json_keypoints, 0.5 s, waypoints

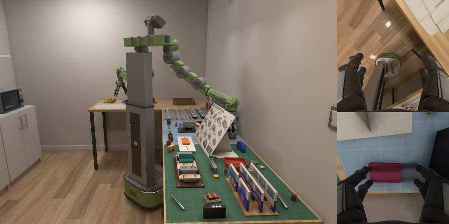R 192 -732 827, 0 1 -100, 70 72 1, 104, tips 18 -60 146, 18 59 147, -18 59 147, -18 -59 147. L 68 547 1006, 0 0 -100, 100 1 0, 126, tips 18 74 147, 18 -74 147, -18 -74 147, -18 74 147. Base. Camera -1349 -1533 1407, 70 67 -24, 69 -72 0
{"right": {"points": [191.9, -733.4, 947.4, 148.9, -776.7, 826.9, 235.3, -687.9, 827.9], "thumb": [18.3, -60.5, 146.4], "index": [18.4, 59.4, 146.9], "middle": [-18.4, 59.2, 147.0], "ring": [-18.4, -58.6, 146.9]}, "left": {"points": [67.9, 547.4, 1126.4, 141.1, 547.9, 1006.5, -4.9, 545.9, 1006.3], "thumb": [18.4, 74.0, 146.6], "index": [18.4, -74.1, 146.5], "middle": [-18.4, -74.1, 146.5], "ring": [-18.4, 74.1, 146.5]}, "base": [0.0, 0.0, 0.000]}

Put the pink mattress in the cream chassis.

{"right": {"points": [183.4, -737.2, 949.9, 141.1, -779.4, 828.6, 227.6, -689.8, 831.3], "thumb": [18.2, -60.1, 146.4], "index": [18.4, 60.0, 146.7], "middle": [-18.4, 59.8, 146.4], "ring": [-18.4, -60.0, 146.2]}, "left": {"points": [67.3, 546.9, 1126.6, 140.7, 547.5, 1006.8, -5.4, 545.5, 1006.5]}, "base": [0.0, 0.1, 0.000]}
